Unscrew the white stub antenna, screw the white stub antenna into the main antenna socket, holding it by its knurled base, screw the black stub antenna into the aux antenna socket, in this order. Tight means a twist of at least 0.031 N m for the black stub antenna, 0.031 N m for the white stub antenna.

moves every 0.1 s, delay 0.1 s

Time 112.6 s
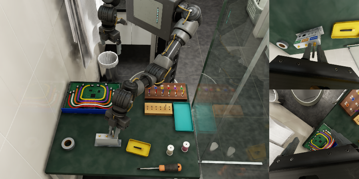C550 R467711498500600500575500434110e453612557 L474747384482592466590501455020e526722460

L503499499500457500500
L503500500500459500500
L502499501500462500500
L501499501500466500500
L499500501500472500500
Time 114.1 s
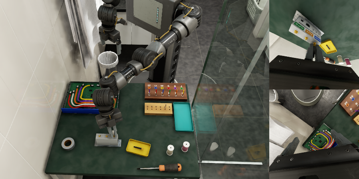C550 R467711498500600500575500434110e453612557 L475747383514592464593500536008e514702462

L500500500500528500500
L500500499500530500500
L500500500499532499500
L500500500499533499500
L499501500500535499500
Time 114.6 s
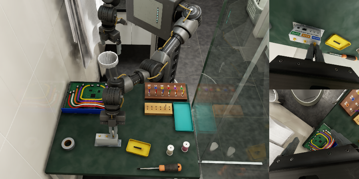C550 R467711498500600500575500434110e453612557 L475747383494592462599500486008e524718460

L499501500500535499500
L499501501499536500500
L499501501499536500500
L499501502500536499500
L499501502500536499500
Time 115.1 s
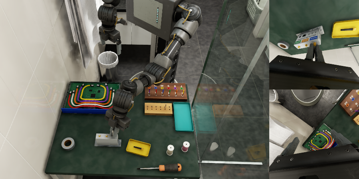C550 R467711498500600500575500434110e453612557 L474747384472592472571501430008e525722461

L499501502499536499500
L499500502499534499500
L499500502500533499500
L500500502500532500500
L501500502500530500500
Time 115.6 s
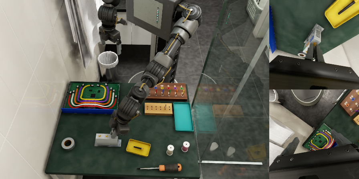C550 R468711498500600500575500434110e453612557 L473747384462592493518500402008e526713456

L501501502500526500500
L501501501500522499500
L500501501500513499500
hold
L500501500500501500500
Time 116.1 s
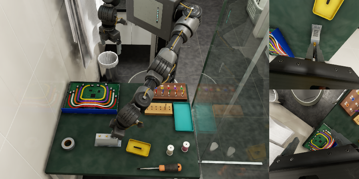C550 R467711498500600500575500434110e453612557 L473747385462592507482500402008e530701450

hold
hold
L500501500500498500512
L500500500500495500500
L501500500500487499500
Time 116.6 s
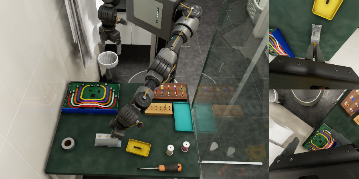C550 R467711498500600500575500434110e453612557 L473747385461592506484500401009e530703451

L501500500500477499500
L499500501500468500500
L498499500500464500500
L499499499500461500500
L500499498500458500500
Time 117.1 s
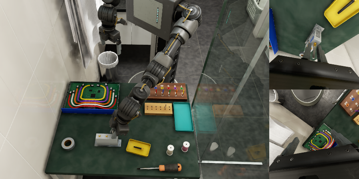C550 R467711498500600500575500434110e453612557 L474747385464592485539500408020e525719460

L501501498500457500500
L502501498500456499500
L503501498500455499500
L503500498500455500500
L502499498500456500500
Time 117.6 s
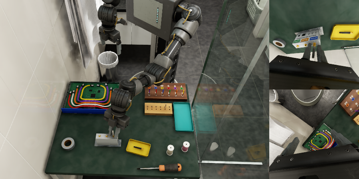C550 R467711498500600500575500434110e453612557 L474747384486592464593500463020e526722461

L503499498500458500500e483471498
L503499500500460500500
L502499502500462499500
L500499501500466499500
L499500501500471500500e481453505
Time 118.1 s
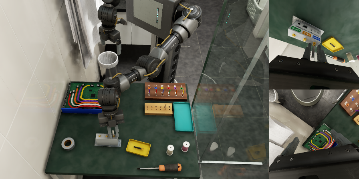C550 R467711498500600500575500434110e453612557 L475747383513592464595500532020e514702461

L500501502500483500500
hold
hold
hold
hold
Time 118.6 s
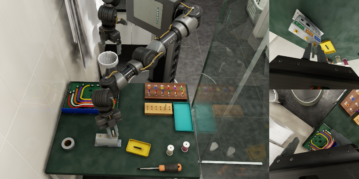C550 R467711498500600500575500434110e453612557 L475747384518592466589500546020e512695462

L499499500500501500480
L499499500500504500500
L500499500500511500500
L500500501500518500500
L500500500499524500500
L500500500499528500500
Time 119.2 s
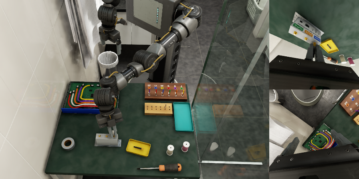C550 R467711498500600500575500434110e453612557 L475747383510592462597500524008e516706461

L499500499500530500500
L499500499500532500500
L499501500500534500500
L499501500499534500500
L499501500499535499500
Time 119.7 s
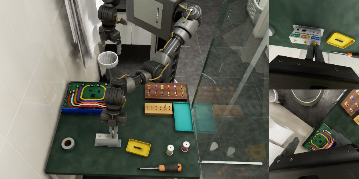C550 R467711498500600500575500434110e453612557 L474747384489592463596501474008e525720461

L499501501499536499500
L498501501500537499500
L498501502500536499500
L498501502499536499500
L499501502499535499500
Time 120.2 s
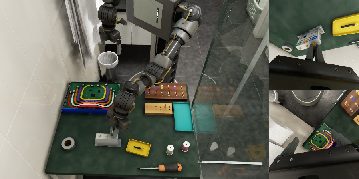C550 R468711498500600500575500434110e453612557 L474747384469592476562501421008e525722461

L499501502500534500500
L499500502500533500500
L500500503500532499500
L500501502500529499500
L500501502500526500500
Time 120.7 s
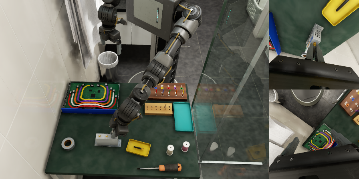C550 R467711498500600500575500434110e453612557 L473747385461592497507500400008e527710454

L500501501500522500500
L500501501500513500500
hold
L500501500500501499500
hold
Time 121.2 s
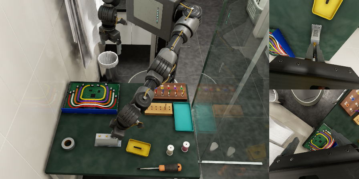C550 R467711498500600500575500434110e453612557 L474747385461592507482500402008e530701450

hold
hold
L500501500500498500512
L500501500500495500500
L500501500500486500500
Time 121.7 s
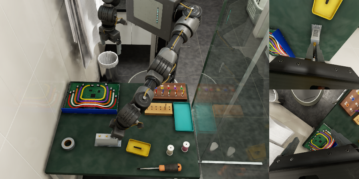C550 R467711498500600500575500434110e453612557 L474747385461592507483500402008e530703450

L500500500500476500500
L499499500500468500500
L498498500500463500500
L499499499500461499500
L500500498500459499500
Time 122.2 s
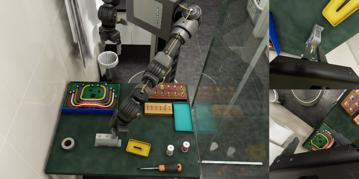C550 R467711498500600500575500434110e453612557 L473747385463592488532500405020e525719460

L501500497500457500500
L502501498500455500500
L503500498500456500500
L503500499500456500500e496489497
L503500499500456500500
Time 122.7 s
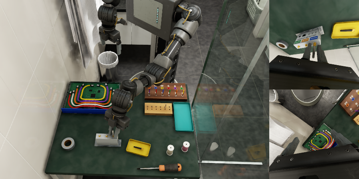C550 R467711498500600500575500434110e453612557 L474747384485592464593501463020e526721461

L503499499500457499500
L503499500500460499500
L502498501500462500500
L501500501500466500500
L499500501500472500500
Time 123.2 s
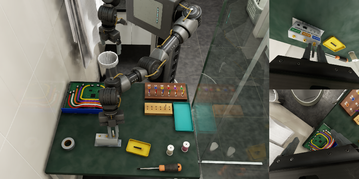C550 R467711498500600500575500434110e453612557 L476747383510592463596500527020e515702462

L499500502500484500500
L500500501500493500500
hold
hold
hold
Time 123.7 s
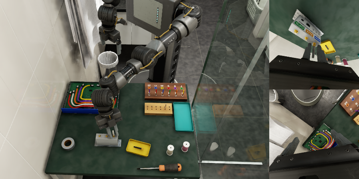C550 R467711498500600500575500434110e453612557 L476747383518592466588500547020e512693462

L499500501500502500480
L499500501500505500500e502511500
L500500500500511500500
L501500500500518500500
L500500499500524500500
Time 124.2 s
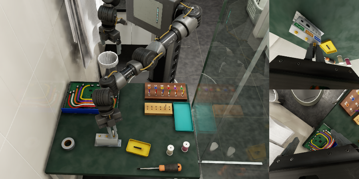C550 R467711498500600500575500434110e453612557 L475747384514592464593500537008e514701462

L500500499499528500500
L500500499499530500500
L499500499500532500500
L499500499500533500500
L499500499499534499500
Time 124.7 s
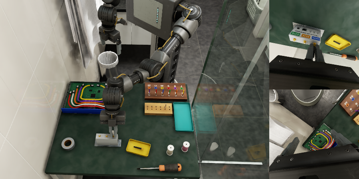C550 R467711498500600500575500434110e453612557 L475747384494592462599501485008e523718461

L499501500499535499500
L498501500499536499500
L498501500499537500500
L498501501499536500500
L498501501499536499500
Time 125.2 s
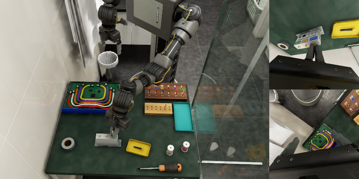C550 R468711498500600500575500434110e453612557 L474747384472592473571501430008e525722462

L498500502499535499500
L498500502500534500500
L498500502500533500500
L499500502499531500500
L500500502499529500500
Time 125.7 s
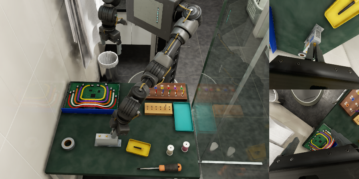C550 R468711498500600500575500434110e453612557 L474747385461592494517500402008e526713457

L500500502500526500500
L499501501500522499500
L499501501500512499500
L499501501500504500500
hold
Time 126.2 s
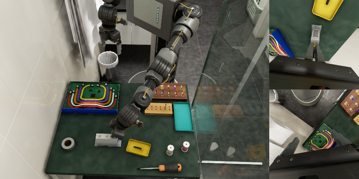C550 R468711498500600500575500434110e453612557 L474747385462592507481500402008e530701450

hold
hold
L500499501500500500500
hold
hold
hold
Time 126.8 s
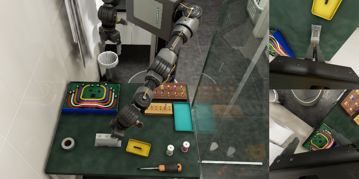C550 R467711498500600500575500434110e453612557 L474747385462592507480500402008e530702450

L499500500500497500512
L499500500500494500500
L499500500500485500500
L500500500500476500500
L500500500501468500500
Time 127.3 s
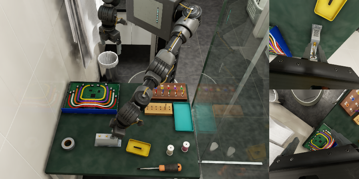C550 R467711498500600500575500434110e453612557 L473747385461592500499500400020e527710455

L499499499500463500500
L499499499500460500500
L500500498500458500500
L501500498500457500500
L502501498500456500500
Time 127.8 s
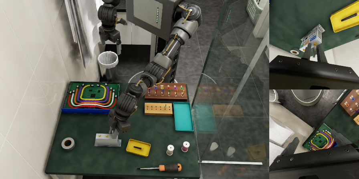C550 R467711498500600500575500434110e453612557 L473747384470592475565500424020e526723462

L503501498500456500500
L503500498500456500500
L503499498500456500500
L503499498500457500500
L503499500500459500500e476463503
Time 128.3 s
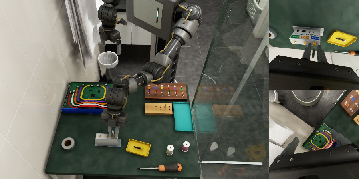C550 R467711498500600500575500434110e453612557 L475747383497592461600500493020e523716460

L502499501500462500500
L500499502500466499500
L499500502500472499500e481454504
L499500502500484500500
hold
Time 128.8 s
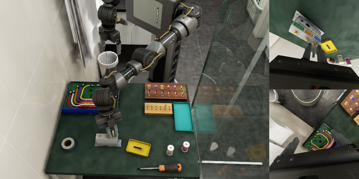C550 R467711498500600500575500434110e453612557 L475747384518592465589500545020e512695462

hold
hold
hold
hold
L500500500500501500480
L500500500500503500500e503509499
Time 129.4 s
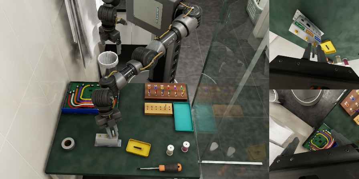C550 R467711498500600500575500434110e453612557 L475747384518592465589500545020e512695462

L500500500501510500500e509522498
L500500500501518500500
L500500499500524500500
L500500499499528500500
L500500499499530500500
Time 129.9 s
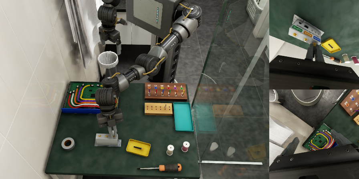C550 R467711498500600500575500434110e453612557 L475747384508592462598500519008e520711460

L499500499500532500500
L499500499500533500500
L499500499499535500500
L499500500499535500500
L499501500499536499500
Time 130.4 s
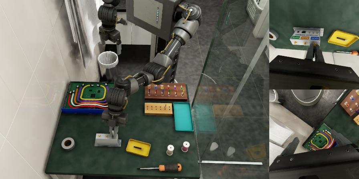C550 R467711498500600500575500434110e453612557 L474747384484592465592501462008e526723461

L498501501499536499500
L498501501499536500500
L498500502499536500500
L498500502499536499500
L498500502499534499500
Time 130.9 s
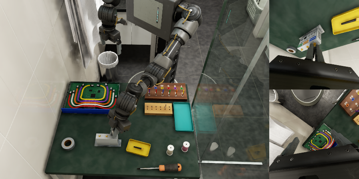C550 R468711498500600500575500434110e453612557 L474747384466592480551501414008e526721460

L499500502500532500500
L499500502500531500500
L500500502500529500500
L500500502500526500500
L500501501500522500500
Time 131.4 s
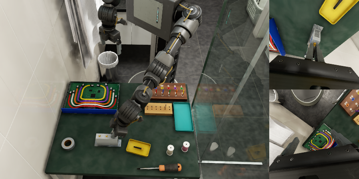C550 R467711498500600500575500434110e453612557 L474747385461592503493500400008e529707452

L499501501500513499500
hold
hold
L499501501500500500500
hold
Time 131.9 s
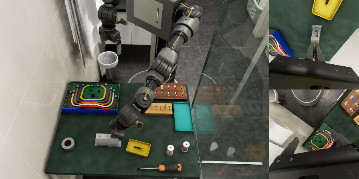C550 R467711498500600500575500434110e453612557 L474747385462592508481500402008e531700449

hold
L500500500
hold
hold
hold
L500500500500500500500
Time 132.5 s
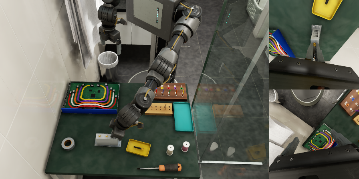C550 R467711498500600500575500434110e453612557 L474747385462592508481500402008e531700449

hold
hold
hold
L500500500500498500512
L499500500500494500500
L499500500500486500500
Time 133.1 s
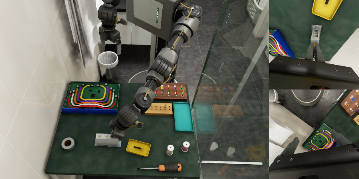C550 R467711498500600500575500434110e453612557 L474747385462592506484500401018e530702450

L500500501500476500500
L500500501500469500500
L499499500500464500500
L499499498500460500500
L499500498500458500500
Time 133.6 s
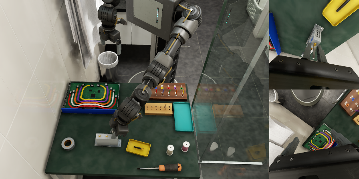C550 R467711498500600500575500434110e453612557 L473747385463592488532500405020e526719460

L501500498500457500500
L502501498500456499500
L503501498500455499500
L503500498500455500500
L503499498500456500500
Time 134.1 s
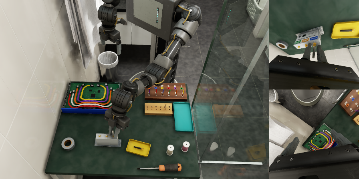C550 R467711498500600500575500434110e453612557 L474747384483592465590500456020e527722460

L503500499500458500500
L502499500500460500500
L502499501500462500500
L501499501500466500500
L500500502500472500500
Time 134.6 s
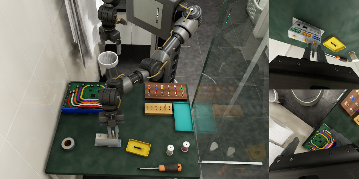C550 R467711498500600500575500434110e453612557 L475747383510592463596500527020e517705461

L499500502500483500500
hold
hold
hold
hold
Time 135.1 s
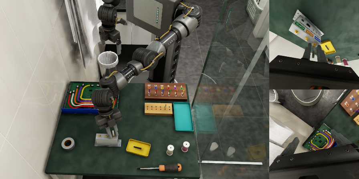C550 R467711498500600500575500434110e453612557 L475747384518592466589500546020e513696462

L500500500500502500480
L500500500500504500500
L500500500500511500500
L500500500500518500500
L500500500500524500500
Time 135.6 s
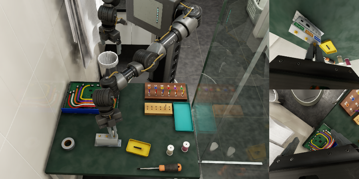C550 R467711498500600500575500434110e453612557 L475747384514592464593500537008e516704461

L500500499499528500500
L500500499499531500500
L500500499499532499500
L499500499499533499500
L499500500499534499500
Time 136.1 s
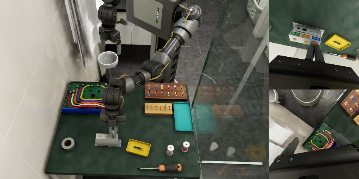C550 R467711498500600500575500434110e453612557 L475747384494592462599501486008e525719460

L499500500499536499500
L499501501499536499500
L498501501500536499500
L498500501500536499500
L498500502499536500500
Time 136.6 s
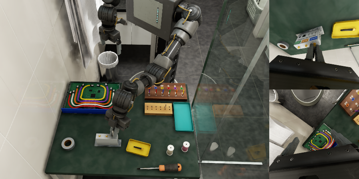C550 R467711498500600500575500434110e453612557 L474747384473592473572501430008e526723461

L498500502499536500500
L499500502499535500500
L499500502500533500500
L500500502500531499500
L500500502499529499500
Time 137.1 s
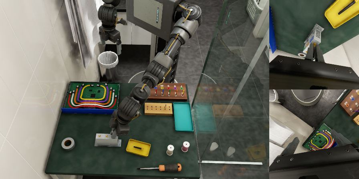C550 R467711498500600500575500434110e453612557 L474747384461592494518501402008e527713456

L500500502499526500500
L500500501500522500500
L500500501500513500500
hold
hold
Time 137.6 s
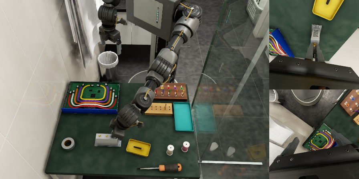C550 R467711498500600500575500434110e453612557 L474747385461592507481500402008e531701450

hold
hold
L500500500500498500512
L500500500500495499500
L500500500500486499500
L500500500500476500500
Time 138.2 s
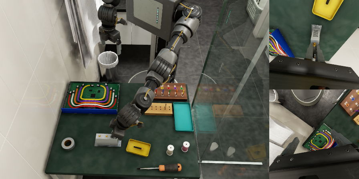C550 R467711498500600500575500434110e453612557 L474747385462592505486500401020e529706451

L499500500500468500500
L499499499500464500500
L499499499500460500500
L500500499500459500500
L501500498500457500500
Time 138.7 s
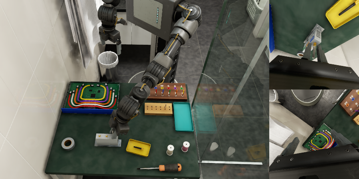C550 R467711498500600500575500434110e453612557 L473747385466592482546500411020e526722461

L502501498500456500500
L502501498500455500500
L503500498500455500500
L503499498500457500500e490479496
L503499499500458500500
